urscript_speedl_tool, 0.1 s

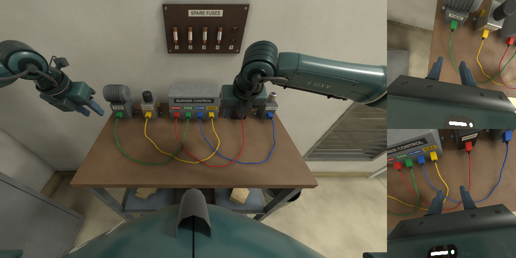R 130 313 372, 1 93 37, 100 -1 0, 40. L -335 315 386, 7 94 35, 100 -7 -2, 40. Base. Head 0 46. Camera 474, 0 72 70, 100 0 0

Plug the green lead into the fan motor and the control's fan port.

speedl(in_tool([0.002, 0.070, 0.001, 0.00, 0.00, 0.00]), a=5) # right
rq_move(163) # right
speedl(in_tool([-0.031, 0.004, -0.018, 0.00, 0.00, 0.00]), a=5) # left
rq_move(162) # left
set_base([0.000, 0.000, 0.00])
set_head([0.00, 0.00])
